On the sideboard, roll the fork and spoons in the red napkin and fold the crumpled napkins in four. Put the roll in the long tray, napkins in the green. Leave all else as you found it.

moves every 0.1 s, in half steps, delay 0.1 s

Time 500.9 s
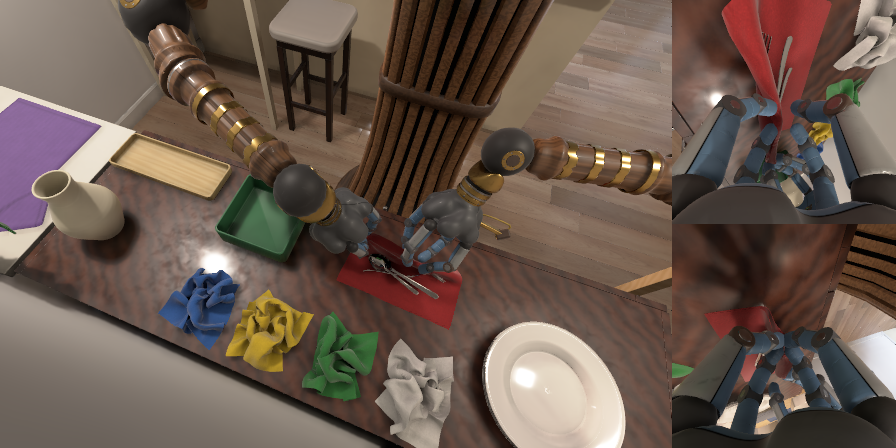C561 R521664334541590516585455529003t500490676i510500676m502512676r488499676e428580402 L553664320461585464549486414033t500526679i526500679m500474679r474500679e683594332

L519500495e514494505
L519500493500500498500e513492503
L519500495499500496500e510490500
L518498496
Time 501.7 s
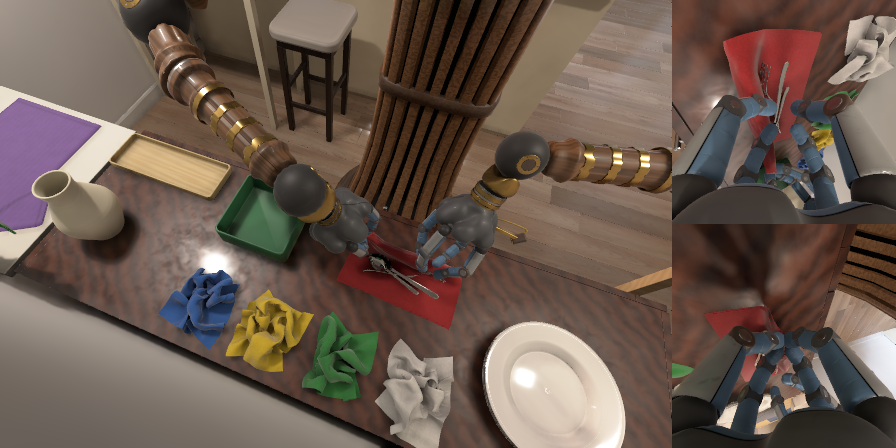C561 R522664334541590516585456529003t500490676i510500676m502512676r488499676e428580402 L561665317464586463548483414033t500526679i526500679m500474679r474500679e689591333

hold
hold
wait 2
L499498504t500501500i501500500m500499500r499500500
L498498509t500503500i502500500m500498500r497500500
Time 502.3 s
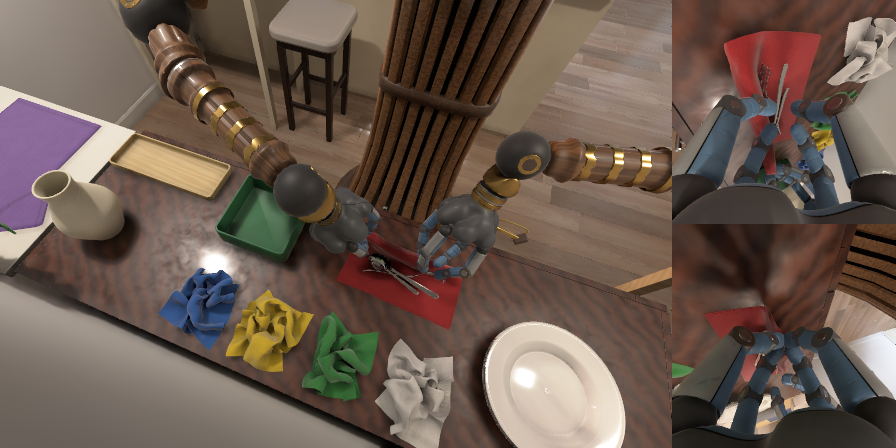C561 R521664334541590516585456529003t500490676i510500676m502512676r488499676e428580402 L561664317465586463548482414033t500526679i526500679m500474679r474500679e689590332

L495498514500500502500
L493496516501500504500i502500500m500498500
L492494520501500504500t500503500i504500500m500496500r497500500
L493494524501500504500t500502500i503500500m500497500
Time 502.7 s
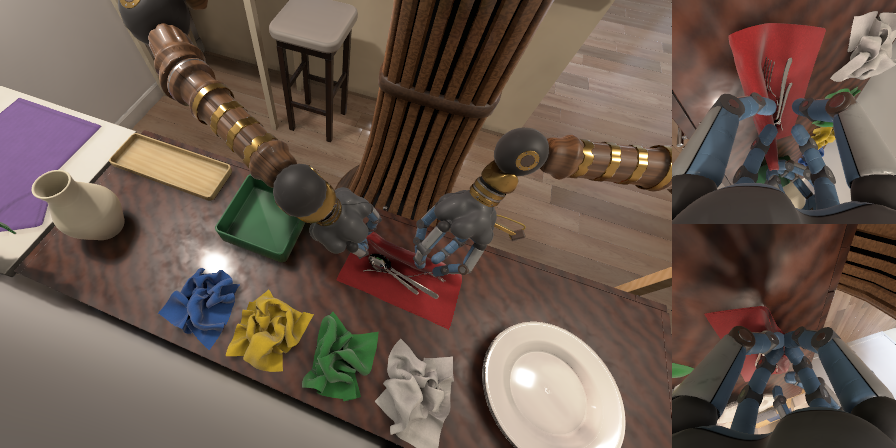C561 R521664334541590516585456529003t500490676i510500676m502512676r488499676e428580402 L560664319463585463548484414038t500529679i528500679m500472679r471500679e689591333

L493494524501500506500t500504500i505500500m500495500r495500500
L491494523t500502500i502500500m500498500r497500500
L491494525501500504500t500505500i505500500m500495500r495500500
L489496525503500505500t500502500i502500500m500498500r498500500
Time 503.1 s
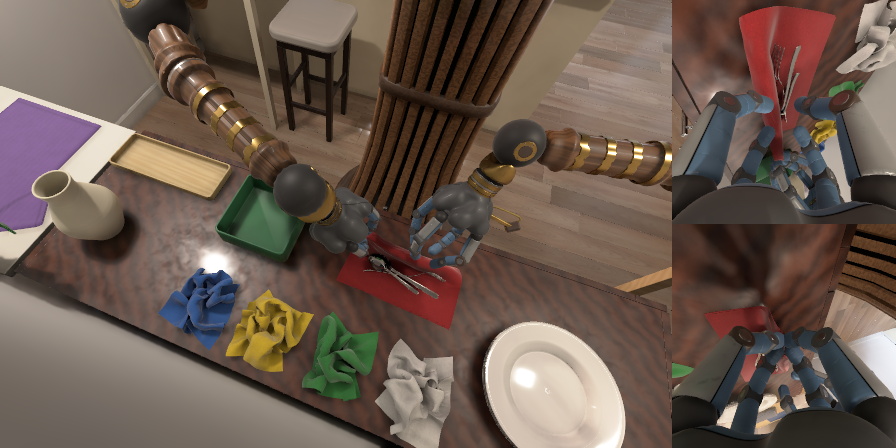C561 R522664334541590516585456529003t500490676i510500676m502512676r488499676e428580402 L558663324460584464549486414046t500533679i533500679m500467679r467500679e689593335

L486504520503500505500t500505500i506500500m500494500r495500500
L483512514501500506500t500502500i503500500m500497500r498500500
L482518510501500506500t500505500i505500500m500495500r495500500
L481520508t500502500i502500500m500498500r498500500
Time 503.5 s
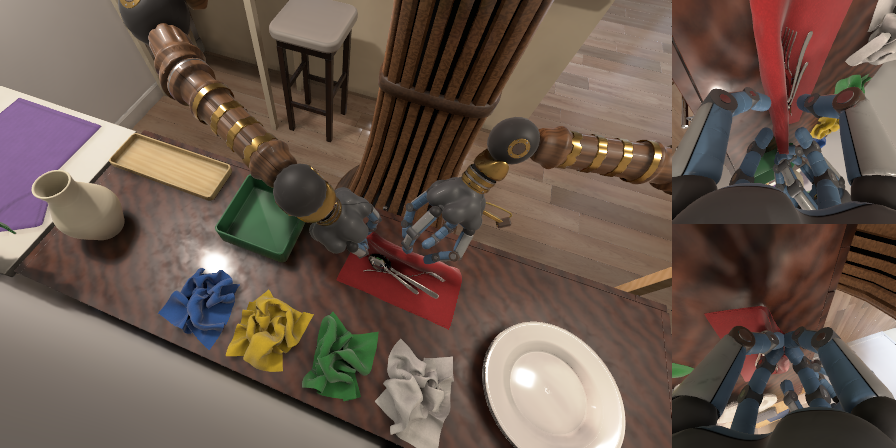C561 R521664334541590516585456529003t500490676i510500676m502512676r488499676e428580402 L555665328457583465549490414055t500537679i537500679m500463679r463500679e688596337

L481522507501500504500t500505500i505500500m500495500r495500500e488520509
L481522505501500506500t500502500i502500500m500498500r497500500e493518512
L486520503i502500500m500498500e492514508
L490518502500500502500t500499500i499500500m500502500r501500500
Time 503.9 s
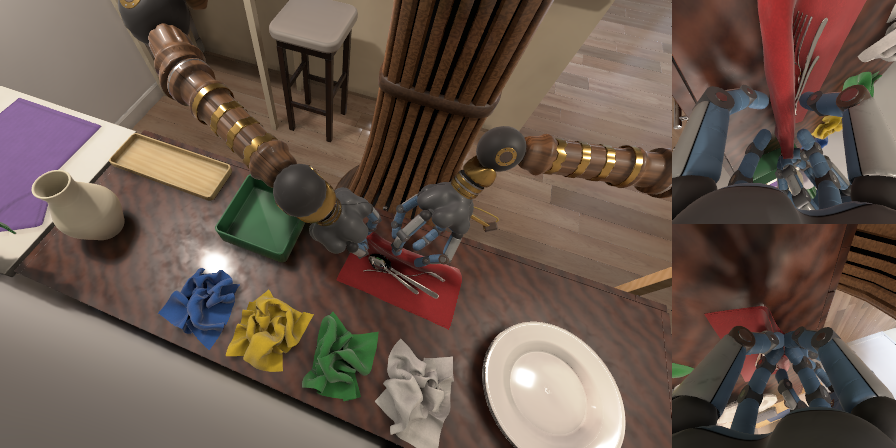C561 R521664334541590516585456529003t500490676i510500676m502512676r488499676e428580402 L551669329454582466550492414063t500542679i541500679m500459679r459500679e685600339

L492518500t500496499i494500498m500506498r507500498
L494518499t500498500i498500500m500503500r503500500
L494512499t500498499i497500499m500503499r503500499
L495508497t500494498i492500497m500509497r508500497
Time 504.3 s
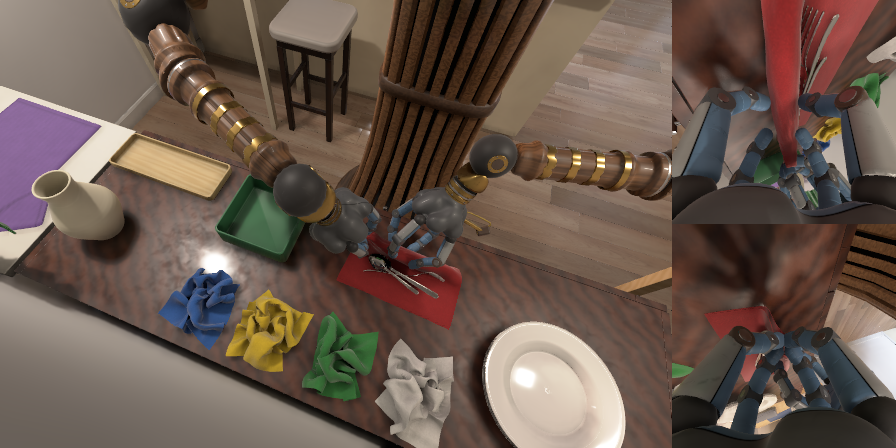C561 R521664334541590516585456529003t500490676i510500676m502512676r488499676e428580402 L548674329454582467550493414057t500539679i538500678m500462678r462500678e683602340

L497504495t500489496i485500494m500516494r515500494
L497502495t500489496i485500494m500515494r515500494
L497502495t500492497i489500496m500510496r511500496
L494500493t500495499m500506498
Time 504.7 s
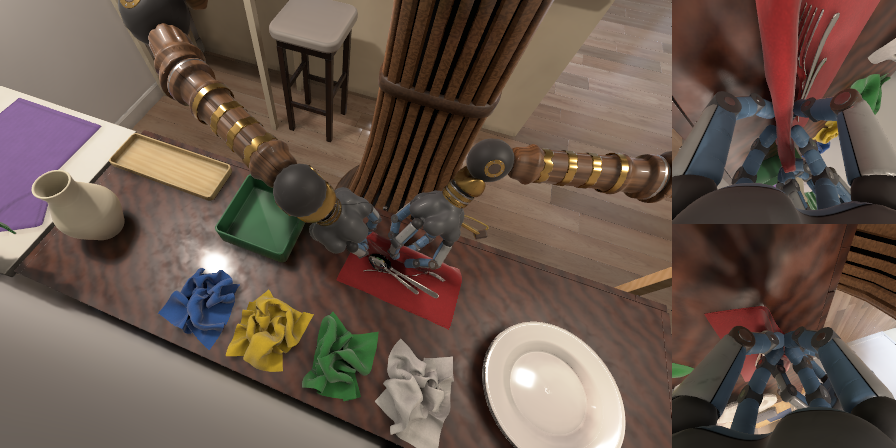C561 R521664334541590516585456529003t500490676i510500676m502512676r488499676e428580402 L547675327454582467550493414031t500528674i524500672m500477673r477500673e682603340

L494500491i496500500r504500500
L493498489t500498500m500503500
L493496489t500497500i497500500m500503500r503500500
L496496491t500497500i497500500m500503500r503500499
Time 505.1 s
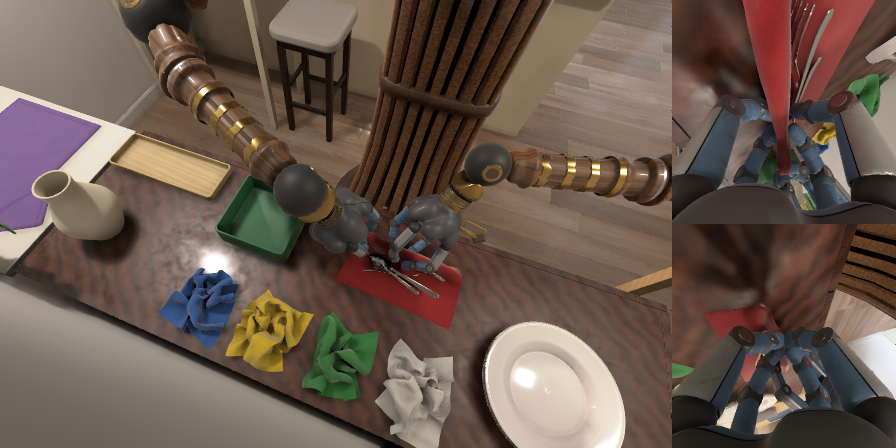C561 R521664334541590516585456529003t500490676i510500676m502512676r488499676e428580402 L546675325454582467550493414023t500524674i519500672m500482672r481500672e681603338

L498492492t500497500i497500500m500503500r503500499
R500498500 L501488496t500506505i511500507m500488507r489500507
R500500498 L501486498t500505503i507500504m500493504r493500504
R497500495 L501486496t500505503i509500505m500490505r491500505
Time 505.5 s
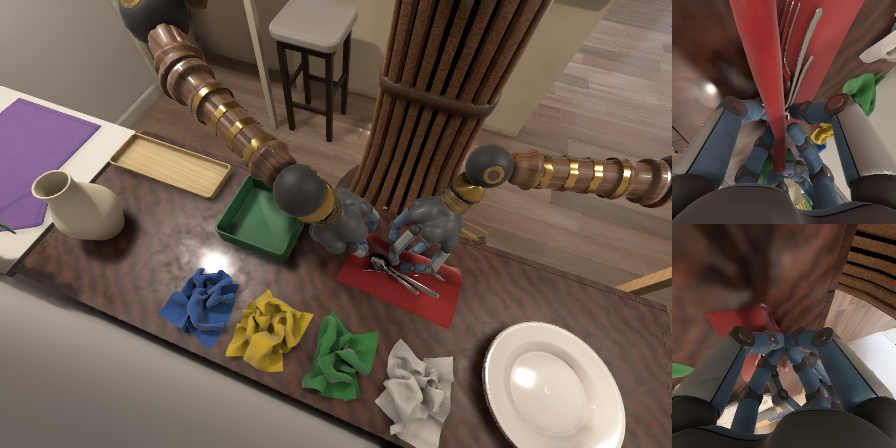C561 R521664334541590516585455529003t500490676i510500676m502512676r488499676e428580402 L545673323454582467550493414027t500525677i522500676m500479675r478500675e681602337

R496500493 L502486491
R496502491 L502486489t500501501r497500502e501494494
R495502489 L503488487502502500500e500492492
R493502489 L503492487504502499500e501486485
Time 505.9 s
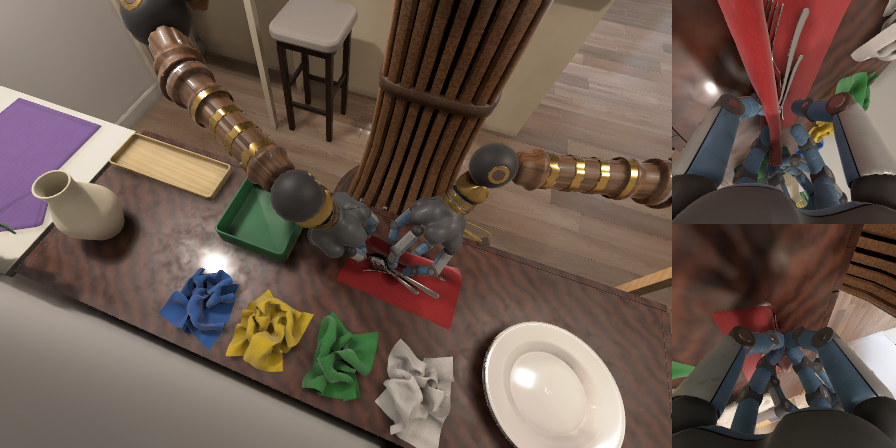C561 R520665332542589516585455529003t500490676i510500676m502512676r488499676e428580401 L545671321454582467550493413035t500527678i527500678m500473678r473500678e681600336

R493506487 L503494485504502499500e498484484
R492510485 L503496485504502499500
R494510485 L503496485504500499500
R492512485 L503496485503500497500
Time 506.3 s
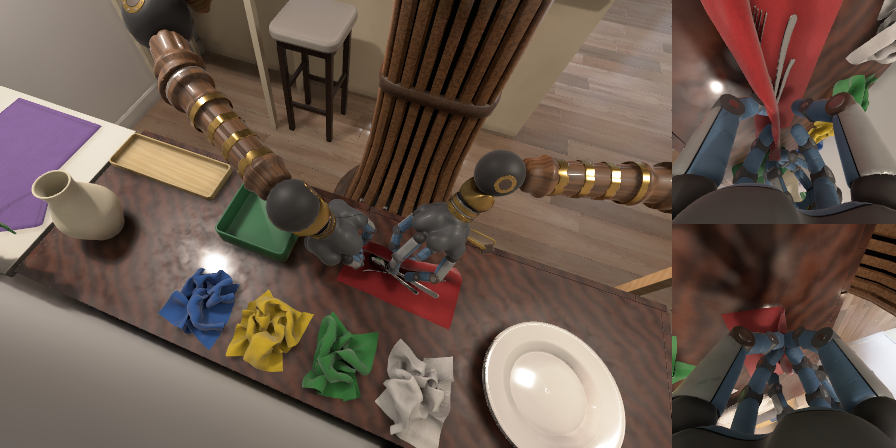C561 R519667328541589517585455529003t500490676i510500676m502512676r488499676e429580399 L546670317454584470548496413036t500527678i527500679m500472678r473500678e682597333

R493512489 L505498485503502497500
R494510491 L505500485
R496508493 L503500485504502499500
R497506495 L503500485
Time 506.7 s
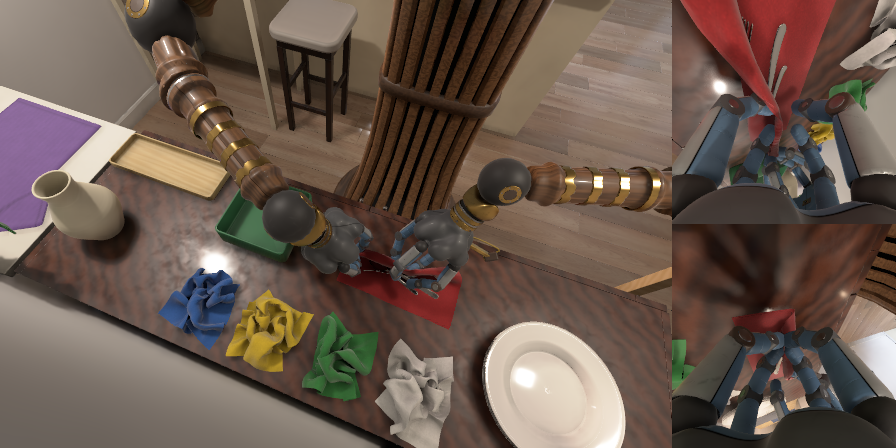C561 R517670325542589516585455529003t500490676i510500676m502512676r488499676e431581398 L547670313455585473548497412036t500527678i527500679m500472678r473500678e681594330

R499506494 L505500486502502500500
R499504496 L504500491502502500500
L503500493502500500500
R498500500 L501500496
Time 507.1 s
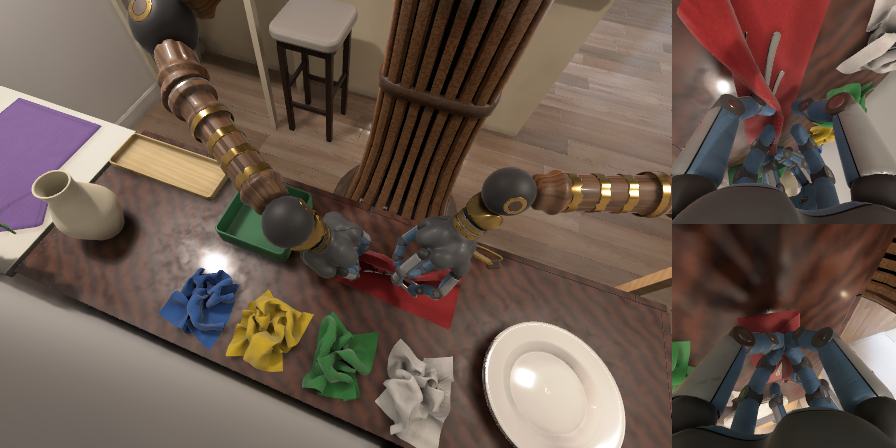C561 R517671324542589516585455529003t500490676i510500676m502512676r488499676e432582397 L547670310455586475546499411036t500527678i527500679m500472678r473500678e682591328

hold
hold
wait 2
L502498501500498498500
L505498503498496499500
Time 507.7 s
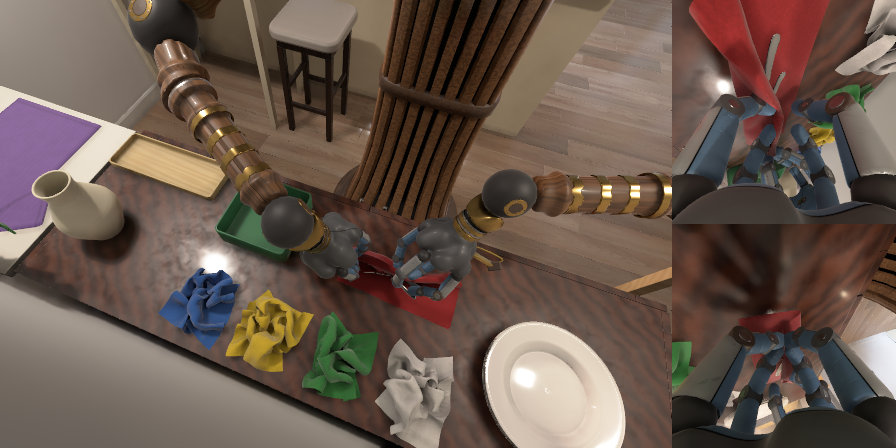C561 R517671324541590516585455529003t500490676i510500676m502512676r488499676e432582397 L548670310455586475547499412036t500527678i527500679m500472678r473500678e681591327

L509498502496490499500
L513500501496484499500
L515498503493480497500
L517498502491478496500
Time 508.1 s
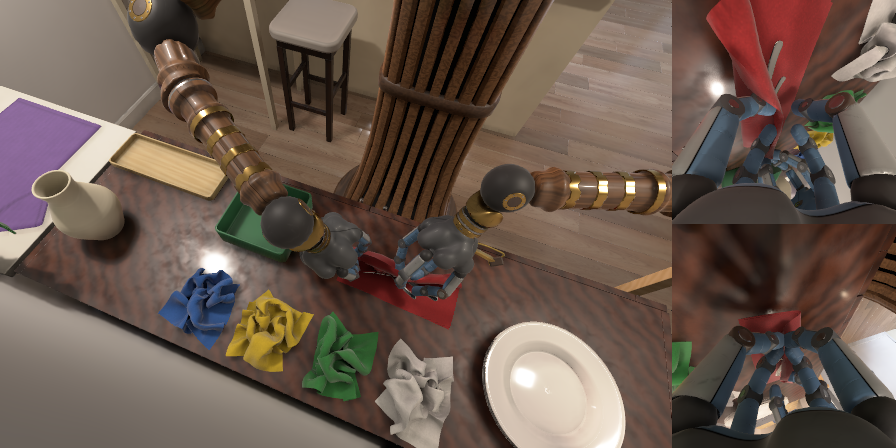C561 R517671324541590516585455529003t500490676i510500676m502512676r488499676e432582397 L549670309458586470553497415036t500527678i527500679m500472678r473500678e682594330

L517498502491478496500
L516498500491478498500
L516498500491482498500
L518498500493486497500
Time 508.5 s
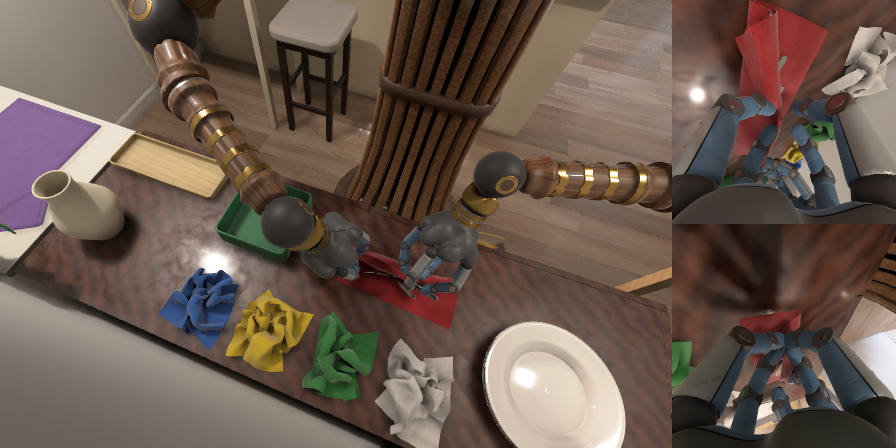C561 R517671324541590516585455529003t500490676i510500676m502512676r488499676e432582397 L554670309466584459566490426036t500527678i527500679m500472678r473500678e681601337

L518500498497488497500
L518500498497490497500
L518500498497490497500e499512513
L518500498497490497500
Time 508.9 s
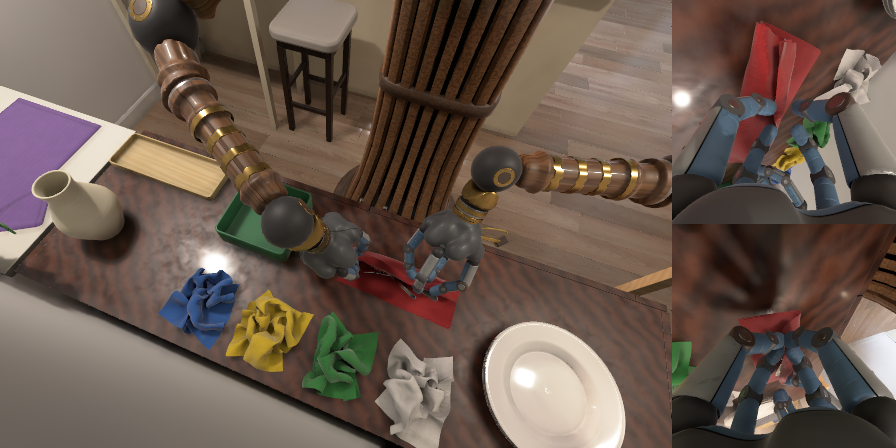C561 R517671324541590516585455529003t500490676i510500676m502512676r488499676e432582397 L557670308471584453572487432036t500527678i527500679m500472678r473500678e681603339

L518498498498490499500
L518498498498490499500
L518500498497490497500
L518500498497490497500
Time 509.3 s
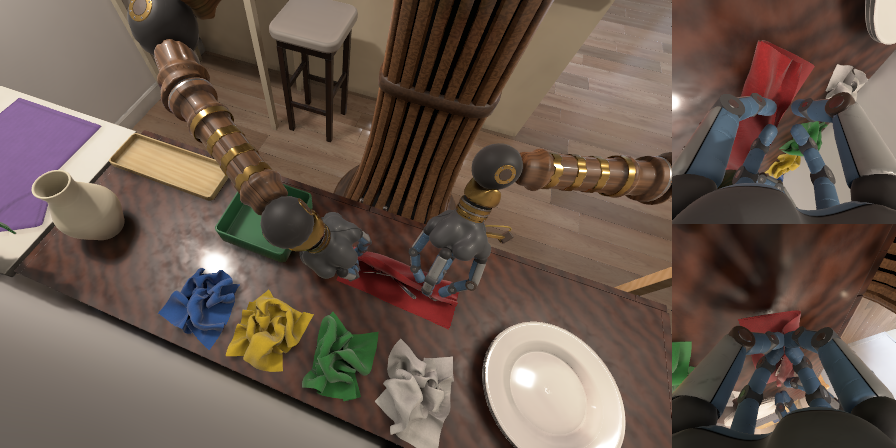C561 R517671324541590516585455529003t500490676i510500676m502512676r488499676e432582397 L562670307477583450578485439036t500527678i527500679m500472678r473500678e682605342

L516500498498492499500
L512498499498494499500
L508498500500494498500
L504498501
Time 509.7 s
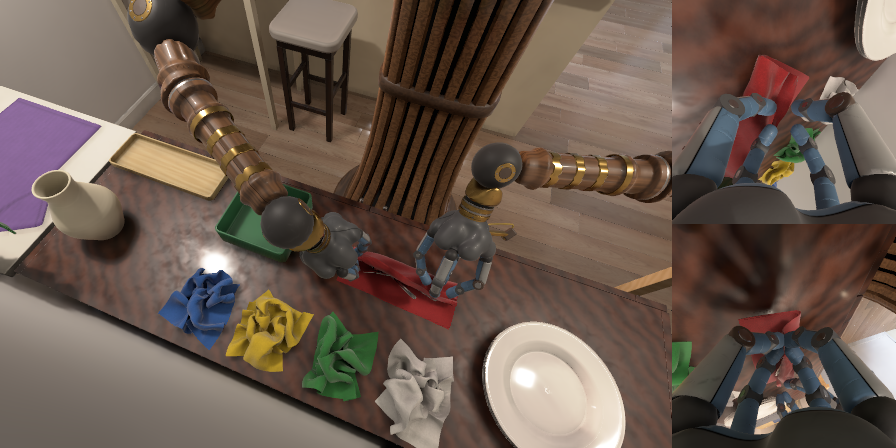C561 R517671324541590516585455529003t500490676i510500676m502512676r488499676e432582397 L566670306481583447581482444036t500527678i527500679m500472678r473500678e683606344

hold
hold
hold
R500500502500500502500
R500502500501500504500e503492487
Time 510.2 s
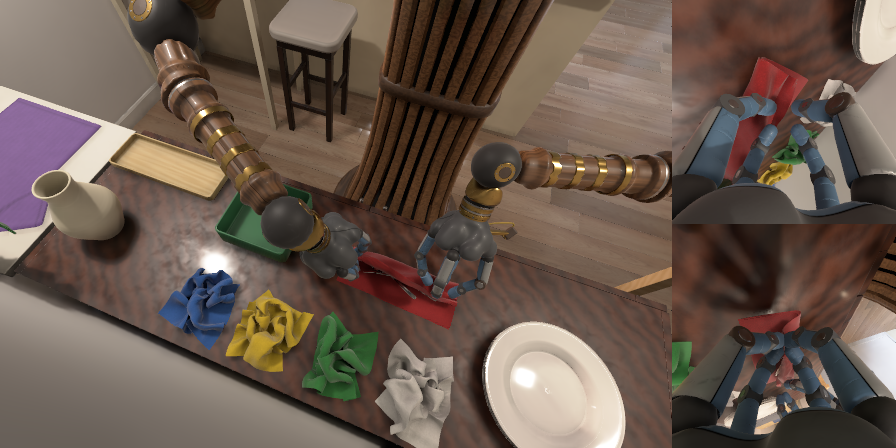C561 R517671324541590516585455529003t500490676i510500676m502512676r488499676e432582397 L566670306483583447582482445036t500527678i527500679m500472678r473500678e682606344

R500506498502500508500e505488478 L502500501
R499508496502500510500
R499510494501500514500
R499514494502502516500
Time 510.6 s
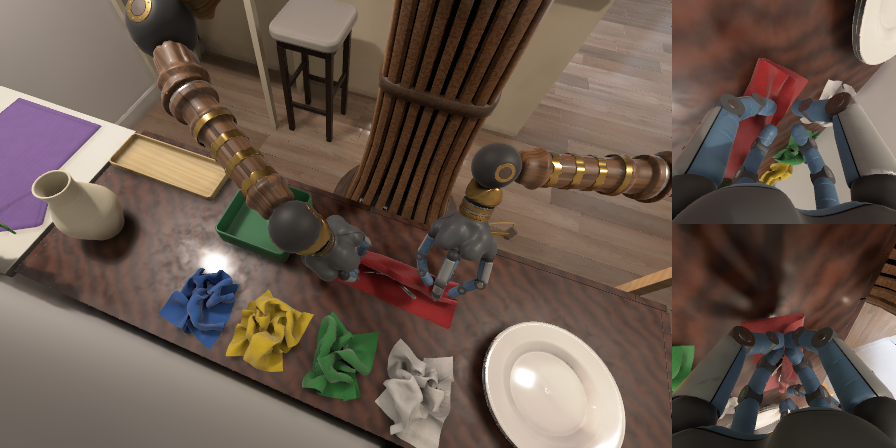C561 R516673323536592518587461528003t500490676i510500676m502512676r488499676e433580393 L566670306483583447582482445036t500527678i527500679m500472678r473500678e682606344

R501516498502502516500
R500516502501500514500
R501514504501500512500 L500496502
R500512502500500510500 L500494502
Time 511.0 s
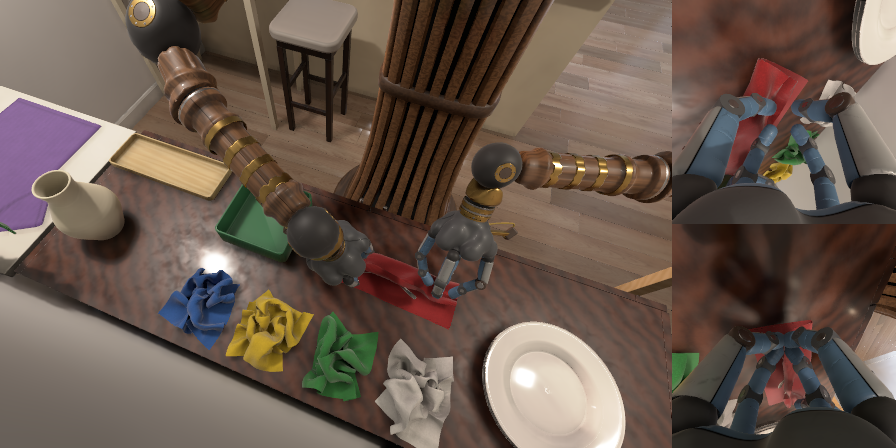C561 R516677322526595519591469527003t500490676i510500676m502512676r488499676e436578387 L566670306483583447582482445036t500527678i527500679m500472678r473500678e682606344

R500506502499500506500 L500492502
R500502502 L500490502t500501500i501500500m500499500r499500500
R499500502500500502500 L503486503
L503482503t500502500i502500500m500498500r498500500
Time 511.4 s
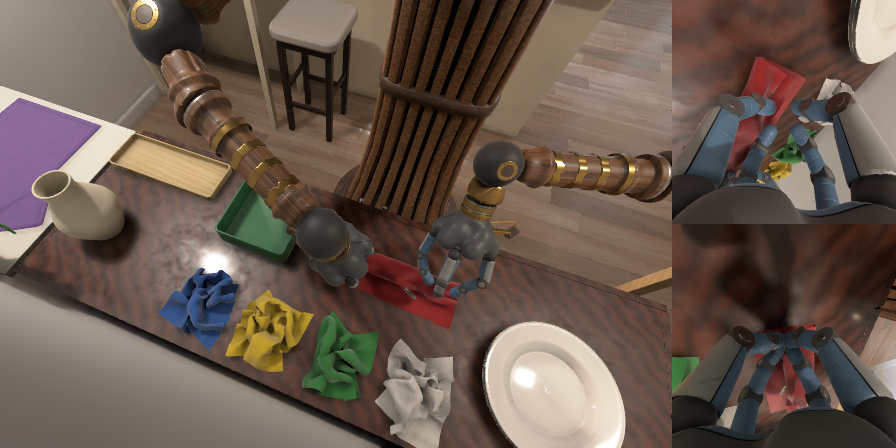C561 R516679322521596519593474527003t500490676i510500676m502512676r488499676e437578385 L567668306483583447582482445037t500528678i528500679m500472678r472500678e683606344

L502480501
L504478499t500502500i502500500r498500500
Rt500503498i492500496m498492496r508501496 L503480495501504498500
Rt500496501i502500500m498501500r499501500 L502484489503508495500t500502500i502500500m500498500r498500500
